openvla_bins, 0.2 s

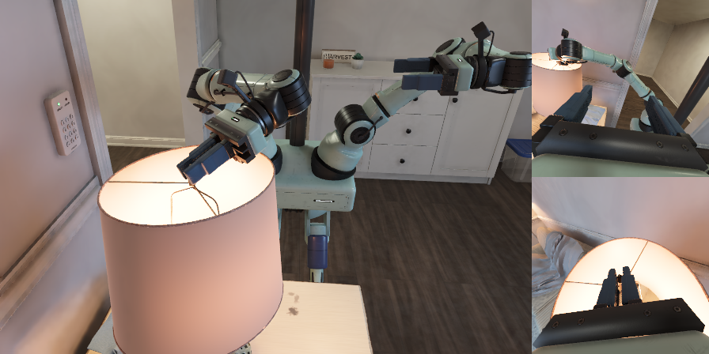R -119 -9 624, -72 62 -32, -63 -39 67, 11. L 292 -219 836, -99 -1 13, 11 -55 83, 94. Camera 1511, 1 -87 -50

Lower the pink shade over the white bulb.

129 127 128 128 122 125 61 128 128 128 128 128 128 255
